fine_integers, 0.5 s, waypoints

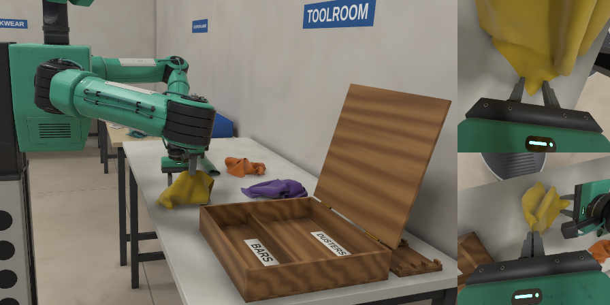R 446 -123 982, 2 26 -97, 2 97 26, 2. L 425 28 864, 0 -1 -100, -100 5 0, 37. Base. Camera 175 -1433 1378, 28 93 -24, 96 -28 4
44581,-12309,98187,321,31009,4060,210,42520,2753,86353,21682,-22682,93,3702,0,0,0

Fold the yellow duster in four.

44600,-12305,98195,326,31010,4067,0,42467,2850,86081,21682,-22679,76,3202,6,-15,0
